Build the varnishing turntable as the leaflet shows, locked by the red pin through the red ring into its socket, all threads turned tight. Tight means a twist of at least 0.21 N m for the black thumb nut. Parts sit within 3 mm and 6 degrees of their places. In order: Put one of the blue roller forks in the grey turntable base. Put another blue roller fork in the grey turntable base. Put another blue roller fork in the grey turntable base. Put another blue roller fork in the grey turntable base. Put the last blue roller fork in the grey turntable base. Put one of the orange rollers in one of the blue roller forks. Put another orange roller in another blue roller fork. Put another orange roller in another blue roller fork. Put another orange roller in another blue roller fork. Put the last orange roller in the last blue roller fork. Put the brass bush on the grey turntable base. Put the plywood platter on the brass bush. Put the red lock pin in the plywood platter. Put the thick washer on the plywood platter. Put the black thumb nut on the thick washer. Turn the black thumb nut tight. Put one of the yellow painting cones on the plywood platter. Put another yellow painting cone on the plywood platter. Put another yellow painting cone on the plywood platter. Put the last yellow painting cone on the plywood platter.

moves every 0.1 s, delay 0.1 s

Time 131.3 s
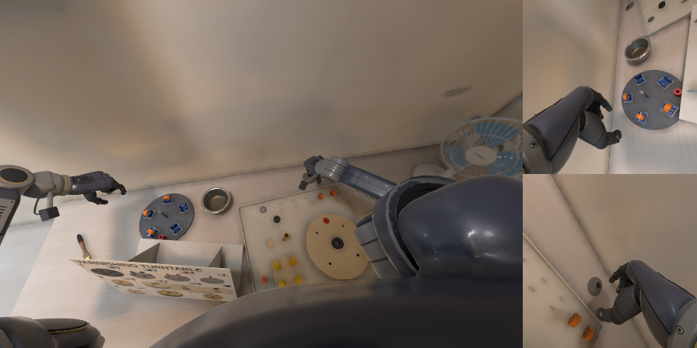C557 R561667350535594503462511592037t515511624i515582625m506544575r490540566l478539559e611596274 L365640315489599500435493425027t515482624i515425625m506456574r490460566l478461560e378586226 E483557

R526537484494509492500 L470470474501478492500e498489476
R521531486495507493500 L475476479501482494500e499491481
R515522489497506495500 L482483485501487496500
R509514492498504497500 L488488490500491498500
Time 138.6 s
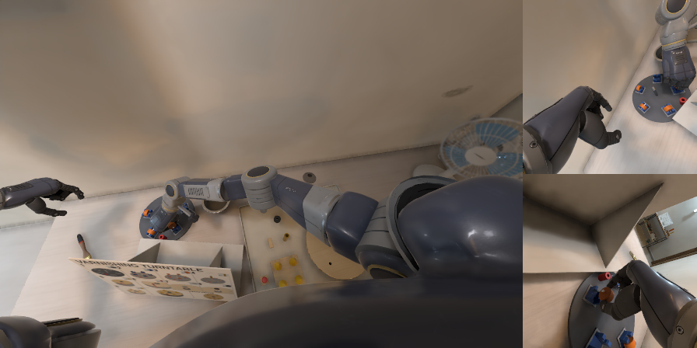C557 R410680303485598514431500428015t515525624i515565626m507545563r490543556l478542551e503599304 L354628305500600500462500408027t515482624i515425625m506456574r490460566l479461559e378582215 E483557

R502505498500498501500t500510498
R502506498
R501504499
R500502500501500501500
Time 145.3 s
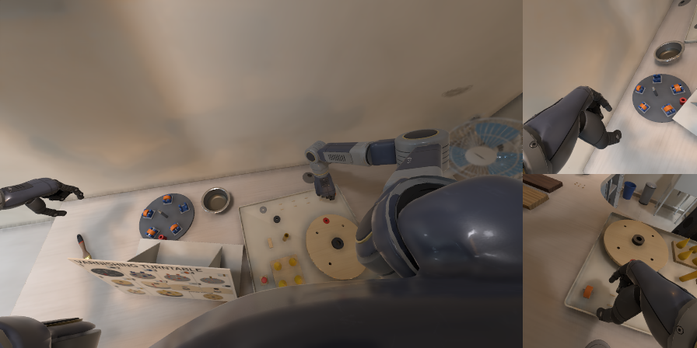C557 R582681344532591527520521404038t515511625i515583626m507544574r490541566l479539559e595580314 L353628305500600500462499408027t515482624i515425625m506456574r490460566l479461559e378582215 E483557

R518505503501497497500
R509502501
R503500500
hold
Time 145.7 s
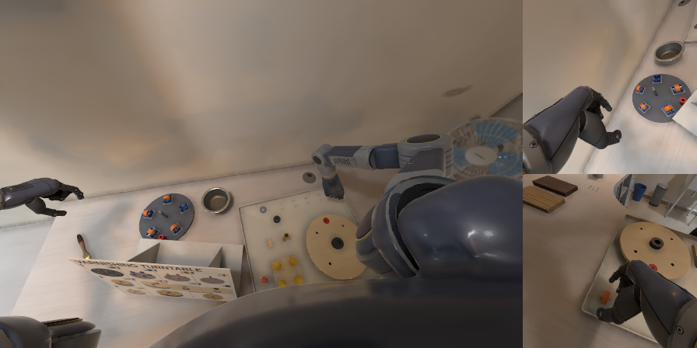C557 R589683346535589529525522405038t515511625i515583626m507544574r490541566l479539559e596581313 L353628305500600500462499408027t515482624i515425625m506456574r490460566l479461559e378582215 E483557

hold
hold
hold
R500500499
R499501499
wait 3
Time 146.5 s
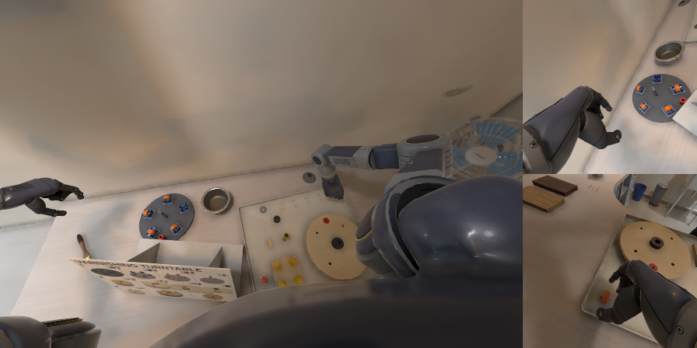C557 R589683346535589529524522405038t515511625i515583626m507544574r490541566l479539559e596581313 L353628305500600500462499408027t515482624i515425625m506456574r490460566l479461559e378582215 E483557

R500506499t500504500i500497500
R500512499501501501500e497513497
R500515499t500504500i500496500e497518494
R500515499500500500500t499504500i500495500e495517495
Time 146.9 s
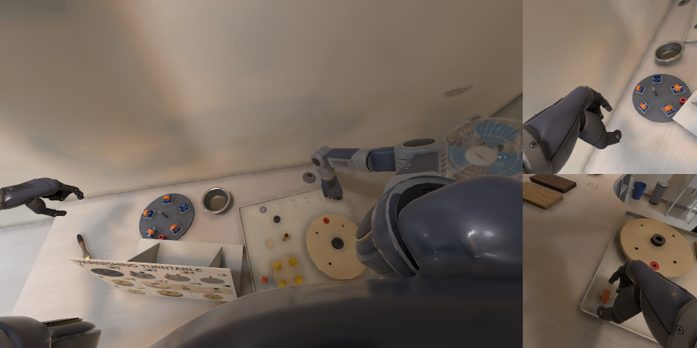C557 R589687346534589530523522405033t515514625i515580626m507544574r490541566l479539559e595586312 L353628305500600500462499408027t515482624i515425625m506456574r490460566l479461559e378582215 E483557

R500513499i500494500e493511499
R500509499t500504500i500494500
Rt500504500i500492500
Rt500504500i500492500
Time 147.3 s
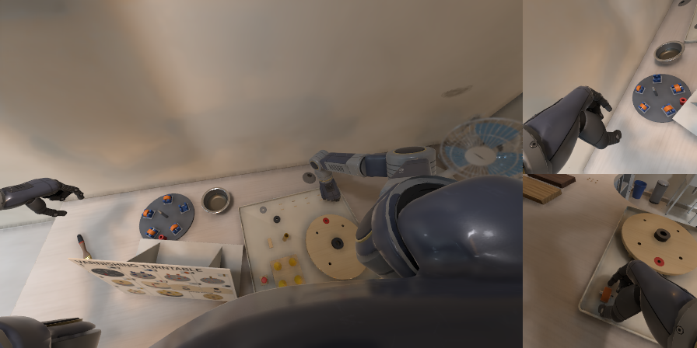C557 R588692345534589529524522405024t515519625i515572626m507544574r490541566l479539559e593589312 L353628305500600500462499408027t515482624i515425625m506456574r490460566l479461559e378582215 E483557

Rt500505500i500492500
Rt500505500i500492500
Rt500505500i501492500
R501500500t500502500i501495499
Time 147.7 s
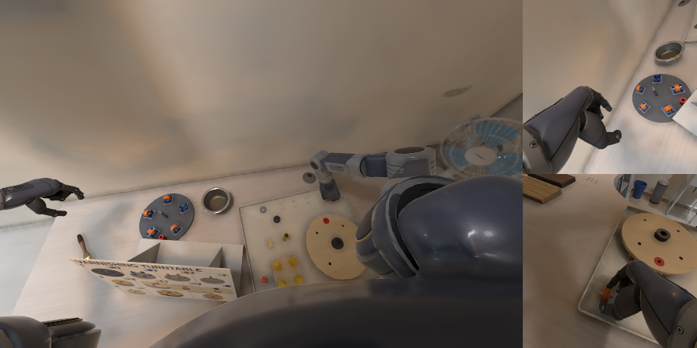C557 R588692345534589529524522405016t515523625i515564627m507544574r490541566l479539559e593589312 L353628305500600500462499408027t515482624i515425625m506456574r490460566l479461559e378582215 E483557

Rt500507498i501492497m500500498r500500498l500500499
Rm500500497r500500497l500500497
Rt501507498i501494498m500500497
Rm500500497r500500497l501500497
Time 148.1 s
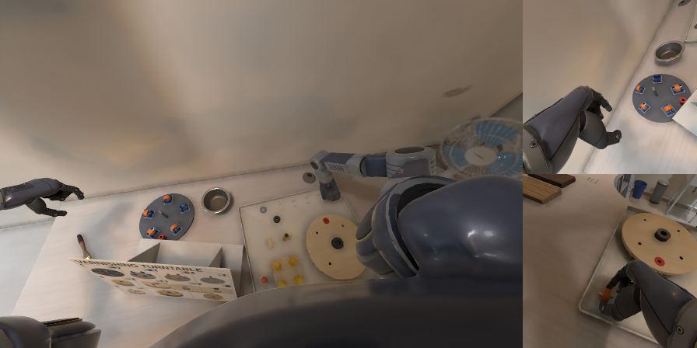C557 R589692346534589529524522405016t515522624i515563626m507544572r490540563l478539557e593589312 L353628305500600500462499408027t515482624i515425625m506456574r490460566l479461559e378582215 E483557

R500499499t501509498i501493498m500500497r500500497l501501498
R500494499t500511498i501491497m500500497l501501498
R498488499500502500500i501490497m500500497r500500497l500501498
R486487498500507501500t501511498m500500497l500500498
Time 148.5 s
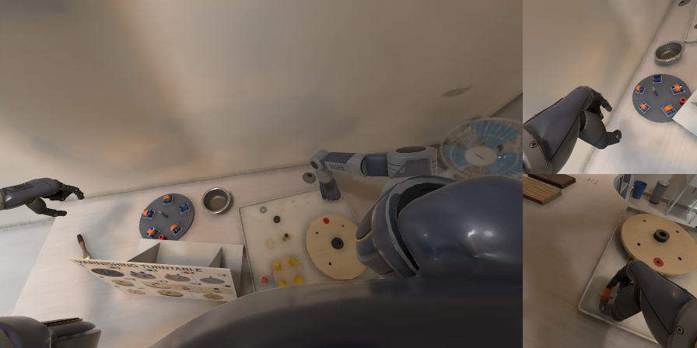C557 R588689345535589529523522405016t515523624i515563625m507544568r490540560l479540554e594588312 L353628305500600500462499408027t515482624i515425625m506456574r490460566l479461559e378582215 E483557

R472489497499513501500t501510498m500500497r500501497l500500498
R459490497498518501500m500500497l500501498
R451490497498523502500e479507513
R446490496499525502500m500501498r500501498l500501499e478507512
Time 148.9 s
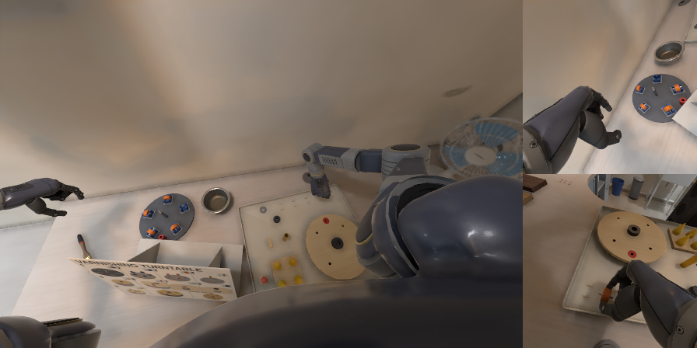C557 R572685344539590517497520402016t515523624i515563625m507544564r490541557l478541552e588590316 L353628305500600500462499408027t515482624i515425625m506456574r490460566l479461559e378582215 E483557

R444490495499526502500e478508510
R444490495498527503500e479509508
R444491495498527503500e480509506
R444491495499527503500e482508504
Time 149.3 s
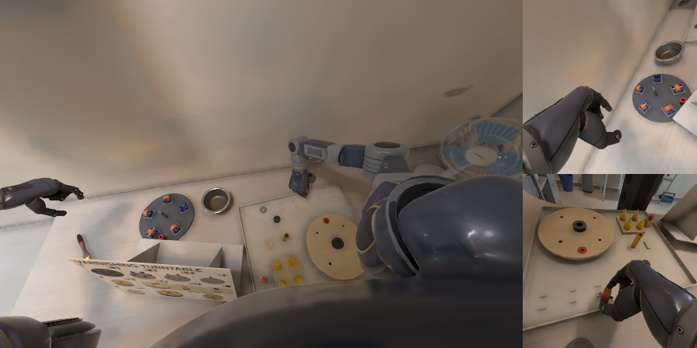C557 R547680342539592499458517411016t515523624i515563625m507545563r490542556l478542551e579593319 L353628305500600500462499408027t515482624i515425625m506456574r490460566l479461559e378582215 E483557

R444492495500527503500e485508502
R444492495500527504500e488508501
R444492495500527504500e490508500
R444492495501527503500e491508498
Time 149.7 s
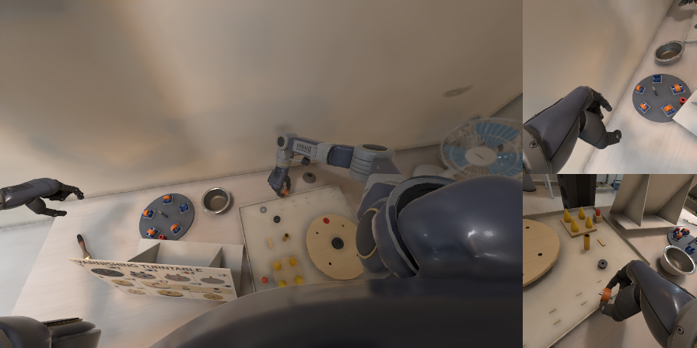C557 R522677339532593483426514435016t515523624i515563625m507545563r490542556l478542551e574596320 L353628304500600500462499408027t515482624i515425625m506456574r490460566l479461559e378582215 E483557

R445493495501527503500e492509497
R445493495501527504500e493509497
R445494494502527504500e493509497
R445493494502527503500e492507497
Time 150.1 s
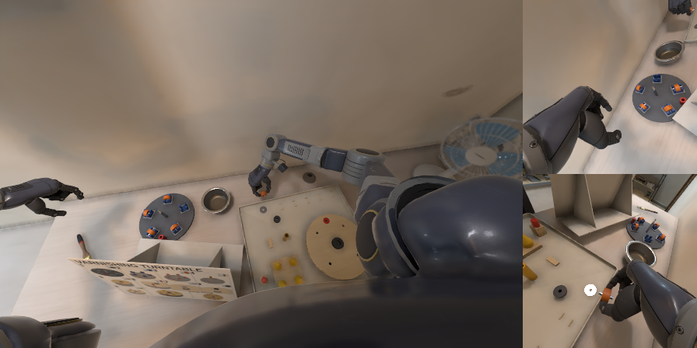C557 R496674337519595474405511470016t515523624i515563625m507545563r490542556l478542551e570600319 L353628304500600500462499408027t515482624i515425625m506456574r490460566l479461559e378582215 E483557

R445494494503528503500e490506499
R444494494503528503500e488505500
R445495494503527503500e484503502
R445495493503527503500e479501505
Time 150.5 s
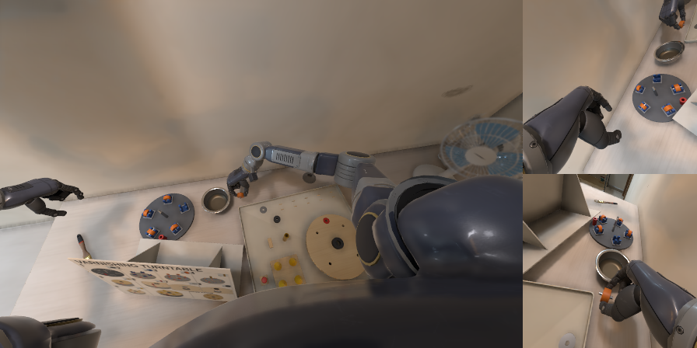C557 R471672334505596471401508511016t515523624i515563625m507545563r490542556l478542551e564602319 L353628305500600500462499408027t515482624i515425625m506456574r490460566l479461559e378582215 E483557

R445496493504527503500e473499507
R445496493504527502500
R445496492504526502500
R445497492504527502500
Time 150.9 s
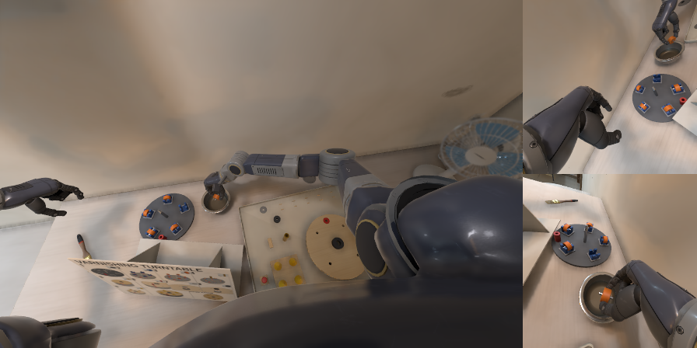C557 R447670332493597475413506549016t515523624i515563625m507545563r490542556l478542551e550602321 L353628305500600500462499408027t515482624i515425625m506456574r490460566l479461559e378582215 E483557

R444499492505527502500
R445502493505527501500e440508482
R447505494505526501500e435500479
R455509494504522501500e439496477
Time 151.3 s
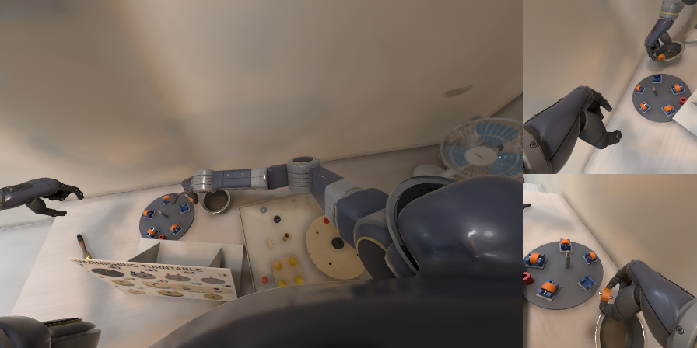C557 R423672329484597485439502579016t515523624i515563625m507545563r490542556l478542551e525605315 L353628305500600500462499408027t515482624i515425625m506456574r490460566l479461559e378582215 E483557

R465514495503517500500
R481515498503510500500
R494514499
R501510500
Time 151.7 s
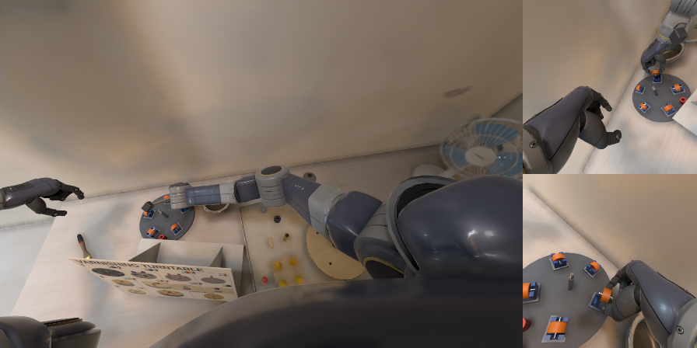C557 R413679328482598490453500588016t515523624i515563625m507545563r490542556l478542551e511604307 L354628305500600500462500408027t515482624i515425625m506456574r490460566l479461559e379582215 E483557

hold
hold
hold
hold
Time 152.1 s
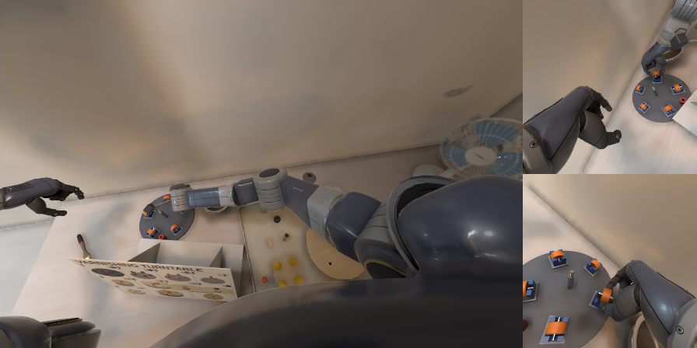C557 R413680328482598490452500588016t515523624i515563625m507545563r490542556l478542551e510604306 L354628305500600500462499408027t515482624i515425625m506456574r490460566l479461559e378582215 E483557

Rt502510498r500501500
R502498500
hold
hold
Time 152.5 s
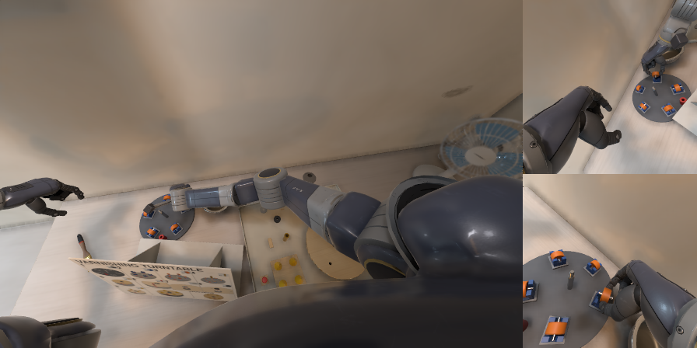C557 R413679328482598491452499588016t516523624i515563625m507545563r490543556l478542551e510604306 L354628305500600500462500408027t515482624i515425625m506456574r490460566l479461559e378582215 E483557

R502499500
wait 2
R502503499
R502506500501499499500
R502506500
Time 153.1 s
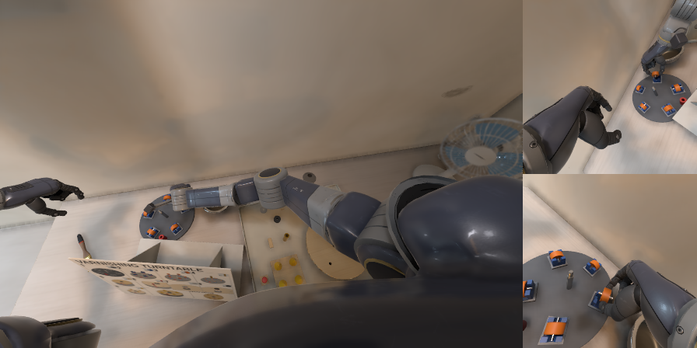C557 R413681328482598491452500588016t516523624i515563625m507545563r490543556l478542551e510604305 L354628305500600500462500408027t515482624i515425625m506456574r490460566l479461559e378582215 E483557

R500503499
R499502498499500501500
R499501498499500503500
R502503500497500508500
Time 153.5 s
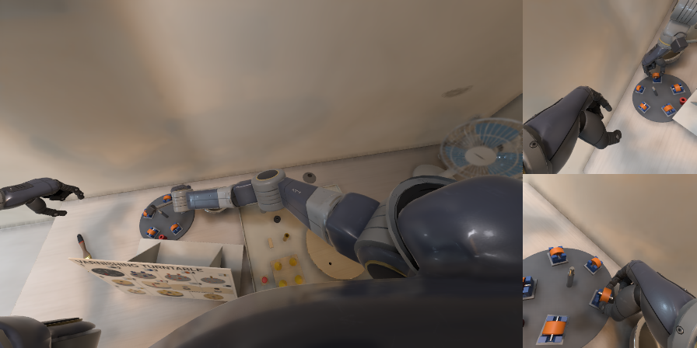C557 R412682328482598490452500587016t516523624i515563625m507545563r490543556l478542551e509605305 L354628305500600500462500408027t515482624i515425625m506456574r490460566l479461559e378582215 E483557

R505504501494500512500
R506506502493500512500
R505507502495500509500
R504507500498500505500
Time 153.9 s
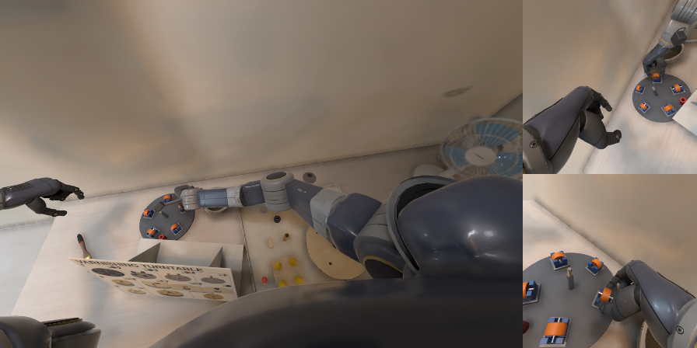C557 R413685329467593483452499588016t516523624i515563625m507545563r490543556l478542551e516609305 L354628305500600500462499408027t515482624i515425625m506456574r490460566l479461559e378582215 E483557

R502507499
R501505499
R501503499t500511498
hold
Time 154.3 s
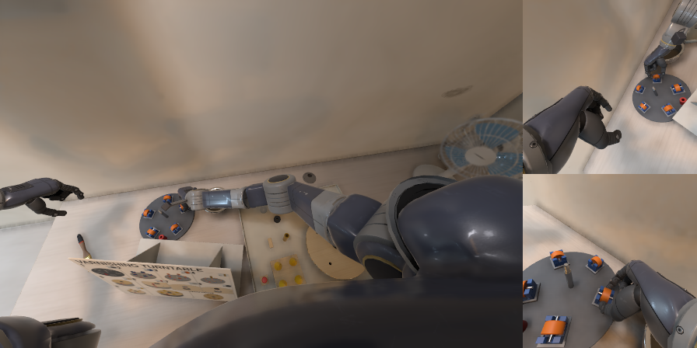C557 R413688329465592482452499588016t516523624i515563625m507545563r490543556l478542551e516610304 L354628305500600500462500408027t515482624i515425625m506456574r490460566l479461559e378582215 E483557

R502500500
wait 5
R502500499
hold
hold
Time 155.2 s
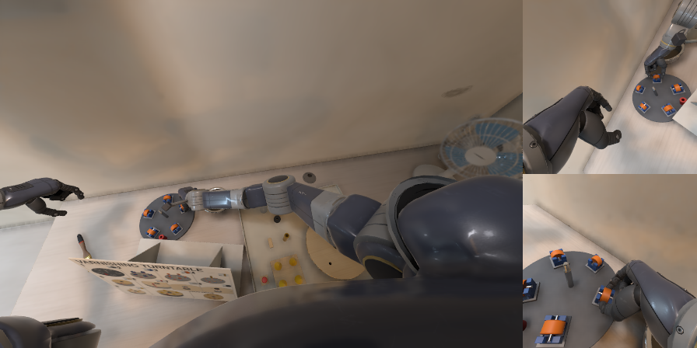C557 R413688329465592482452498588016t516523624i515563625m507545563r490543556l478542551e516610304 L354628305500600500462500408027t515482624i515425625m506456574r490460566l479461559e378582215 E483557

Rt500505499i501495499
Rt500499500i500499500
Rt500498500i500501500
Rt500497500i500503500
Rt500497500i500504500
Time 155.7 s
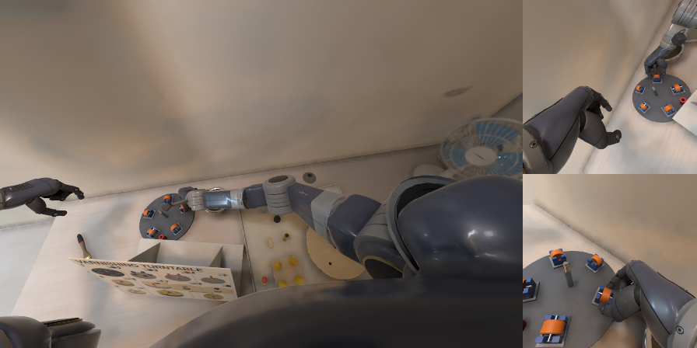C557 R414688329465592482452499588020t516520624i515565626m507545563r490543556l478542551e516610304 L354628305500600500462500408027t515482624i515425625m506456574r490460566l479461559e378582215 E483557

Rt500494500i500511500m500500502r500499502l500499501
Rt500497500m500499506r500498504l500499504
Rt499500500m499498507r500499503l500499503
Rm499499507r500499506l501499505
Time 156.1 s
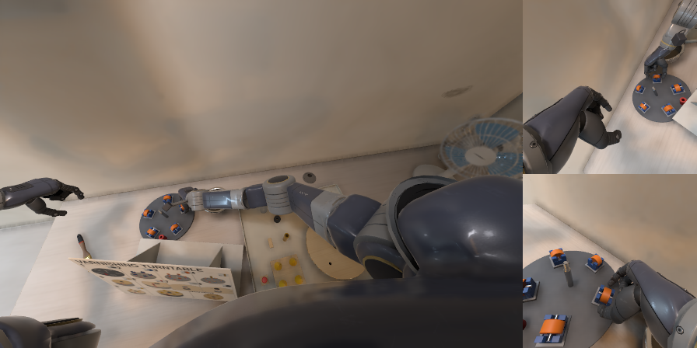C557 R414688329465592482452499588028t515517624i515575626m507544569r490541559l478540554e516610304 L354628305500600500462500408027t515482624i515425625m506456574r490460566l479461559e378582215 E483557

Rm500500505r500499505
Rm500500503r500499504l501499504
Rm500500502r500500502l500500502
R501497499r500500502
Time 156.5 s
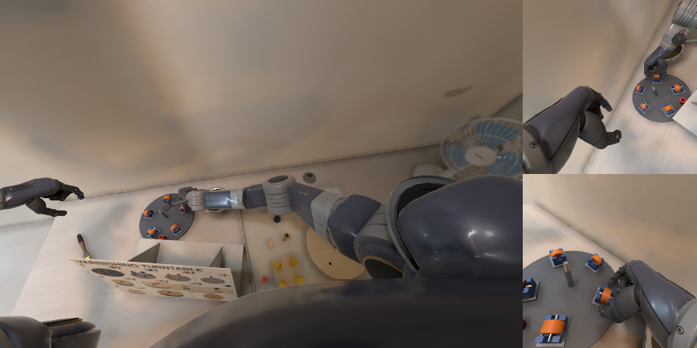C557 R413688329465592482452499588027t515518624i515576626m506543574r490540565l479539559e516610304 L354628305500600500462500408027t515482624i515425625m506456574r490460566l479461559e378582215 E483557

R501496499l500500501
R502493500
R502488500
R501485499e504495508
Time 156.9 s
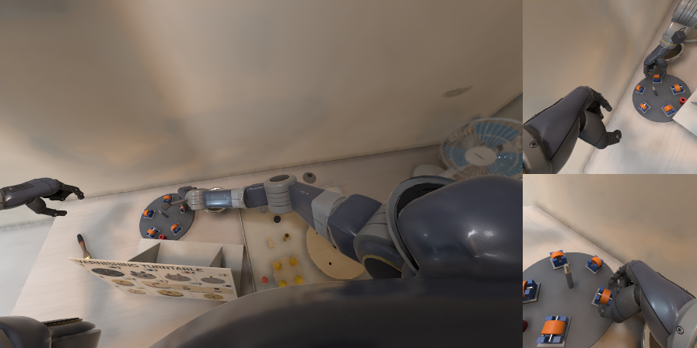C557 R413684329465592482452498588027t515518624i515576626m506543574r490540566l479539560e518610305 L354628305500600500462500408027t515482624i515425625m506456574r490460566l479461559e378582215 E483557

R501484499
R501488499
R502494499
hold
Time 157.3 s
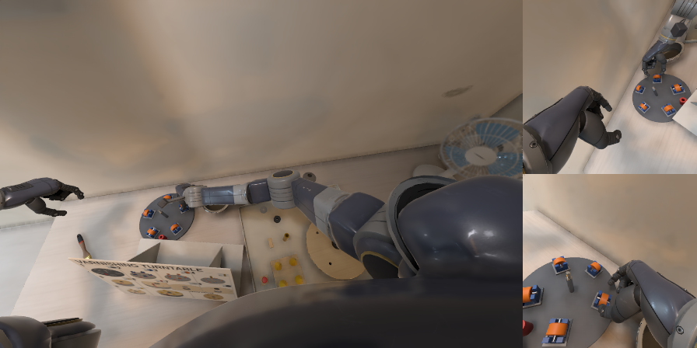C557 R413680329465592482452498588027t515518624i515576626m506543574r490540566l479539560e519609308 L354628305500600500462500408027t515482624i515425625m506456574r490460566l479461559e378582215 E483557

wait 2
Rt500499500i500501500m500500501
Rt500493501i501509501m499501511
Rt500482501i504519501m498513533
Rt500476500i505521500m498544547
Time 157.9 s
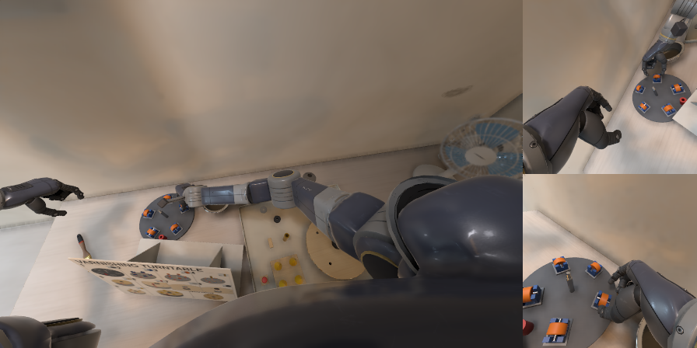C557 R414681329465592482452499588041t515510625i517587627m505545590r490540566l479539560e519609308 L354628305500600500462500408027t515482624i515425625m506456574r490460566l479461559e378582215 E483557

Rt501478498i506518498m500557536
Ri505511497m502540515
Rm502523501
hold
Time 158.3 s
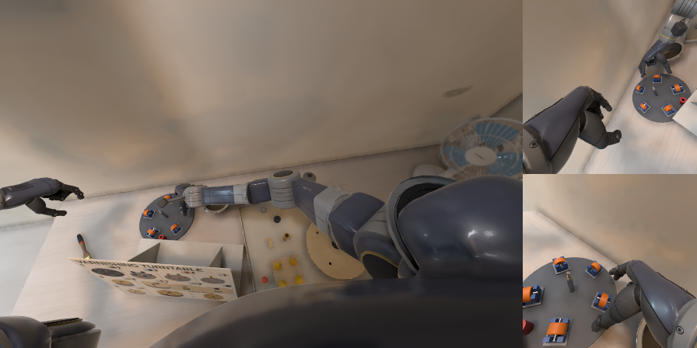C557 R414681329465592482452499588096t515489623i523602625m506600626r490540566l479539560e519609308 L354628305500600500462500408027t515482624i515425625m506456574r490460566l479461559e378582215 E483557

Rt500499500
hold
hold
R501491499t500508502i500494500m500492500
R501482499t500514502i500490500m500488500
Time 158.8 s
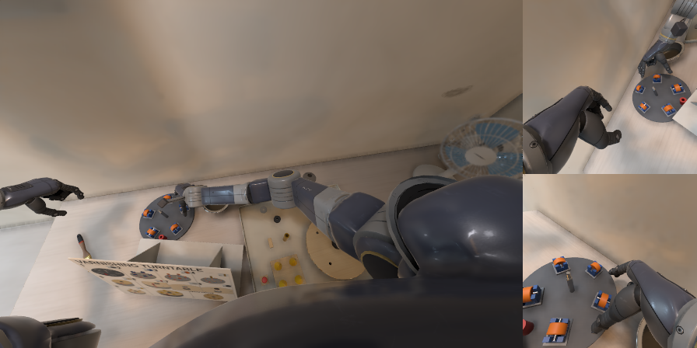C557 R414680329465592482452499588096t515488623i523602626m506606626r490540566l479539560e520609308 L354628305500600500462500408027t515482624i515425625m506456574r490460566l479461559e378582215 E483557

R502471498500497499500t500514501m500489500
R503462494502493498500i500491499m500489500
R504456487505485497500i500489500m500488500e509483520
R505455479507478495500t499504499i500489500m500488500
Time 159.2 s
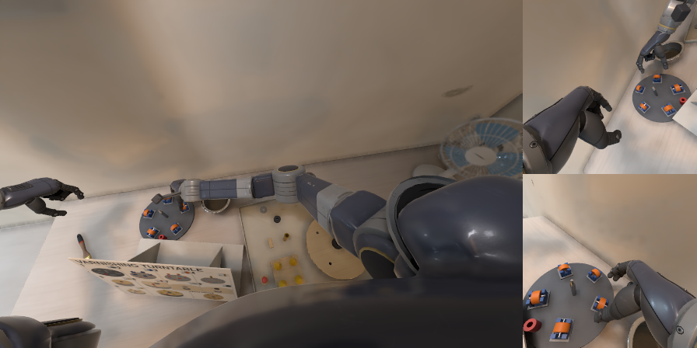C557 R414667327468593482445498584070t516504625i523588625m506590626r490540566l479539560e524605314 L354628305500600500462500408027t515482624i515425625m506456574r490460566l479461559e378582215 E483557

R506458475509473494500t499509500i501488500m500488500
R507462472510471495500t500510500i500490500m500489500
R507466471511470496500t500509500i500495500m500494500e503474518
R507469471511470497500t500509500i500497500m500496500e502473516
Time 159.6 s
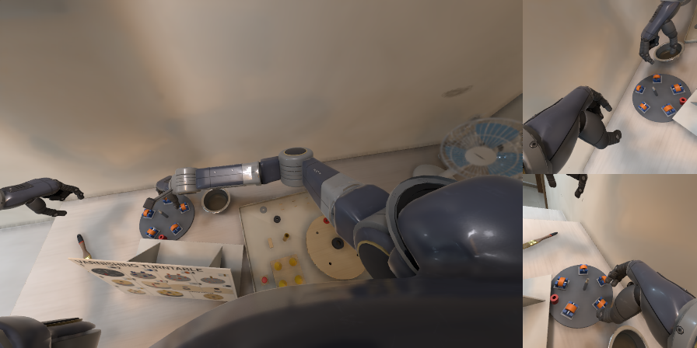C557 R417649316482597485417493555046t515513625i524574626m506574626r490540566l479539560e527595322 L354628305500600500462500408027t515482624i515425625m506456574r490460566l479461559e378582215 E483557

R508471471511470499500t500501499i500497499m500497499e502475514
R508472472511470501500t500505499i500496499m500496499r500500498l500500498e502476512
R509475472511470502500t500501500i500500501m501500500r499500500l501500500
R509476472511470503500t500506500i500499501m500499500r500500499l501500500
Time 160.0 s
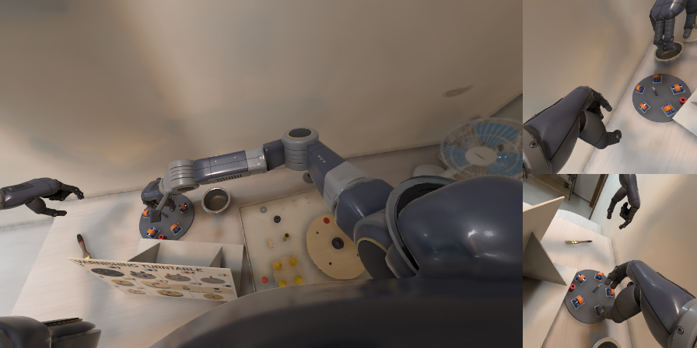C557 R420637305487599496401487512036t515519624i524570625m506570625r490540565l479539559e528585328 L354628305500600500462500408027t515482624i515425625m506456574r490460566l479461559e378582215 E483557

R509477471511470504500t500502500i500502500m500502500r500500501l500500501
R509478471510470505500
R509479472509470507500e503486505
R510480473509470508500
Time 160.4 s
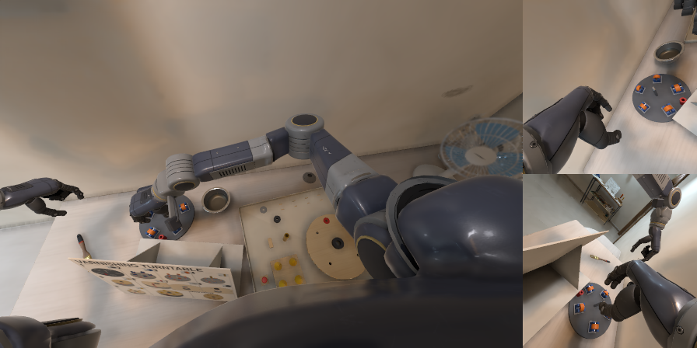C557 R423628293480598504408483465036t515521624i524572625m506572625r490540566l479539560e529578330 L354628305500600500462500408027t515482624i515425625m506456574r490460566l479461559e378582215 E483557

R510482473508470509500
R510483473507470509500
R510484474505470510500
R510485474504470511500
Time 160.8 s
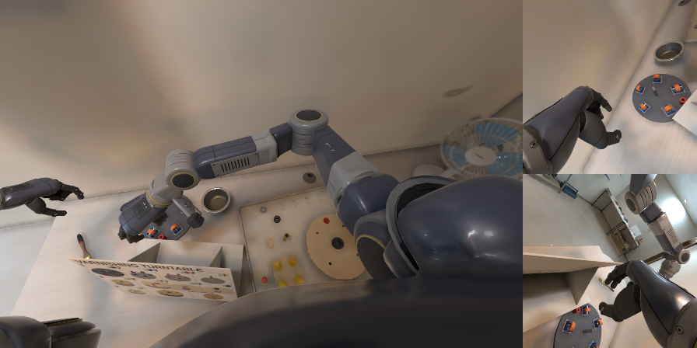C557 R426620281465594503435478427036t515521624i524572625m506572625r490540566l478539560e531580330 L354628305500600500462500408027t515482624i515425625m506456574r490460566l479461559e378582215 E483557

R510487475503471511500
R509489476502472511500e494516492
R508493479501475510500e492514492
R506498483500480508500e492513492
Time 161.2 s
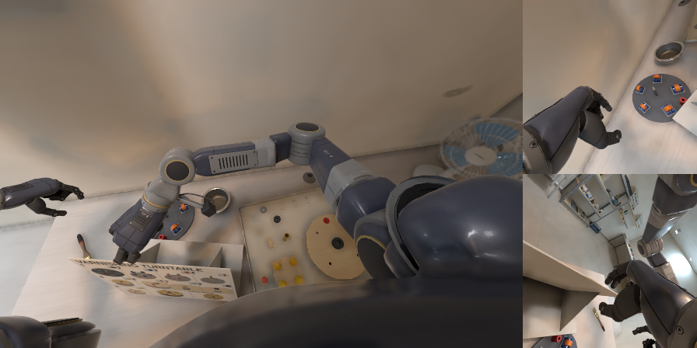C557 R429614270451587489475474407036t515521624i524572625m506572625r490540566l478539560e529587327 L353628305500600500462500408027t515482624i515425625m506456574r490460566l479461559e378582215 E483557

R505504489499487505500e494511493
R503508494500493503500
R502506497500497501500
hold
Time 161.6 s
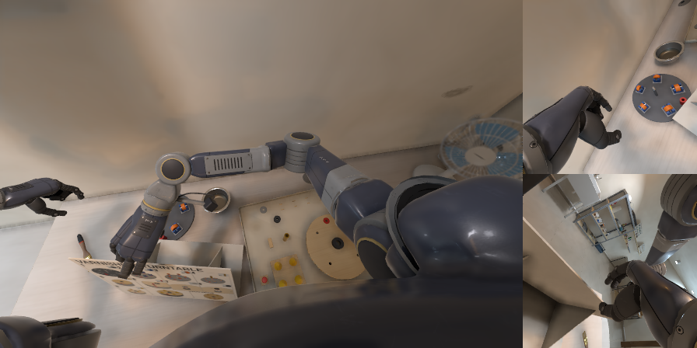C557 R430616266448583479494472404036t515521624i524572625m506572625r490540566l478539560e528591325 L354628305500600500462500408027t515482624i515425625m506456574r490460566l479461559e378582215 E483557

R502500499
hold
R501501499t500504500i500497500m500496500
R501509497t500505500i500496500
R501517494i500496500m500496500
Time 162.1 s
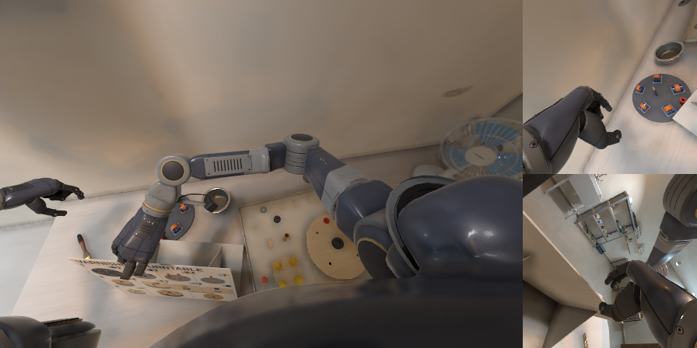C557 R430617266449583479494472404032t515523624i524571625m506570625r490540566l478539560e528592324 L354628305500600500462500408027t515482624i515425625m506456574r490460566l479461559e378582215 E483557

R501522493t500504500i500496500m500496500
R501522493t500503500i500496500m500496500
R501518494t500504500i500496500m500496500e499506496
R502513496t500504500i500496500m500496500
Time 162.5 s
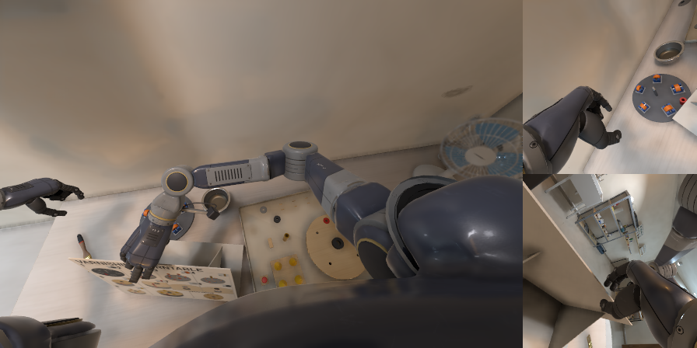C557 R430626263449583479494472404022t515528624i524566625m506565625r490540566l478539560e528597322 L354628305500600500462500408027t515482624i515425625m506456574r490460566l479461559e378582215 E483557

R502507497t500504500i500496500m500496500
R501504498t500504500i500496500m500496500
Rt500504500i500495500m500496500
Rt500504500i500495500m500496500
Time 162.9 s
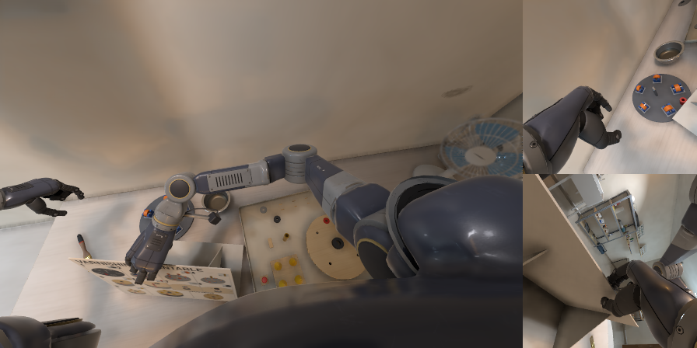C557 R430630262449583479494472404012t515533624i524560625m506560625r490540566l478539560e528598321 L354628305500600500462500408027t515482624i515425625m506456574r490460566l479461559e378582215 E483557

Rt500504500i500495500m500495500
Rt500504500i500495500m500495500
Rt499504500i500495500m500495500
Rt499504500i500500499m500501500
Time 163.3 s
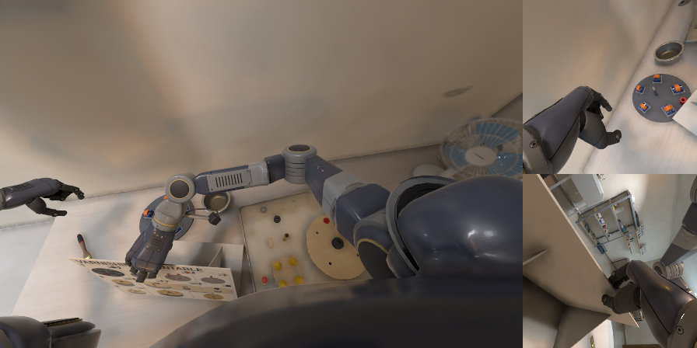C557 R430630262449583479494472404002t516538624i524555626m506555625r490540566l478539560e528598321 L354628305500600500462500408027t515482624i515425625m506456574r490460566l479461559e378582215 E483557

Rt500501499i500498499m500499499
Rt501511496i498493498m500494497r500500498l500500499
Rt502520491i497488495m499488494r500500497l501500497
Rt503526488i496485494m499486493r500500497
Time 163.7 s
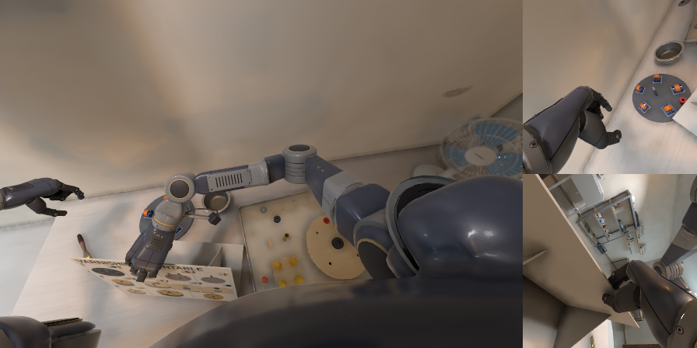C557 R430630262449583479494472404000t515540624i524553625m506553625r490540564l479539558e528598321 L354628305500600500462500408027t515482624i515425625m506456574r490460566l479461559e378582215 E483557

Rr500500497l501501497
Rr500500497
Rr500500497l500500498
R502498498i498487494r500500497l500500498
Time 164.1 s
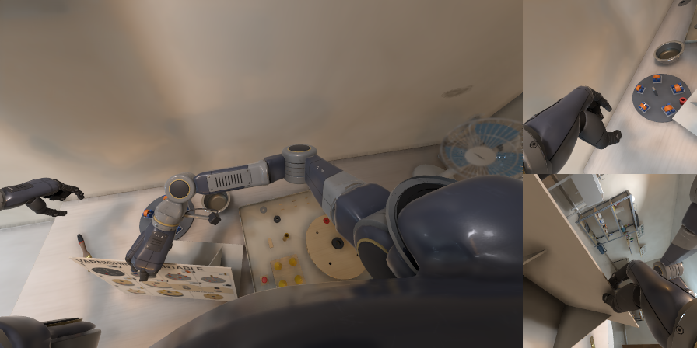C557 R430630262449583479494472404000t515540624i523552625m509552625r490540561l479540555e528598321 L354628305500600500462500408027t515482624i515425625m506456574r490460566l479461559e378582215 E483557

R501497497
R501495494i497488494r500501497l500501498
R500494492
R496495490501498500500
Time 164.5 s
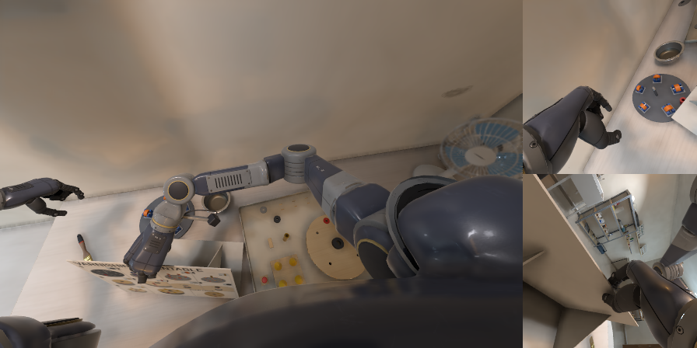C557 R430628260449583479494472404000t515540624i523552625m509552625r490541557l479541553e527597321 L354628305500600500462499408027t515482624i515425625m506456574r490460566l479461559e378582215 E483557

R491496489500496500500t504526487r499501499l500501498
R486497488500495501500
R484498488500495501500
R484498487500494500500t503525488m496487493r500502499
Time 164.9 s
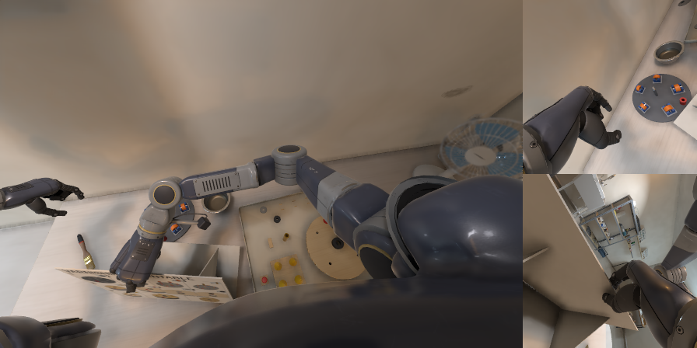C557 R424628255450583476501473404000t516540623i523553625m509552625r490541556l478542551e519596318 L354628305500600500462500408027t515482624i515425625m506456574r490460566l479461559e378582215 E483557

R485499486500495500500e475493490
R486500487500495501500e478494490
R488501489500496501500e480496489
R491502491500497500500
